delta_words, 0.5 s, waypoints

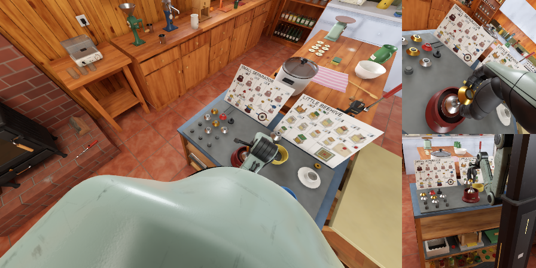R 275 653 307, 0 100 0, 60 0 80, 51, tips 19 21 149, 31 91 150, 8 91 150, -14 52 68. Base. Camera 852, 0 85 52, 100 0 0

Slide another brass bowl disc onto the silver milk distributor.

R down 37 near 1 tipaway 0 close 15t500509499i499495500m500495499r500500500 B500500500
